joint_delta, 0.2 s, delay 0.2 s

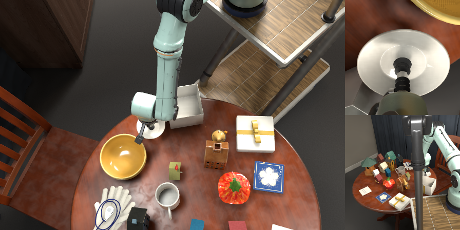R joints -9 61 9 97 -20 24 -12, 833 32 59, 0 0 -100, 69 -73 0, 0. Camera 1031 474 1264, -22 -32 -92, -74 67 -6

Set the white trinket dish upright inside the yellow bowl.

R521478532441502586484500
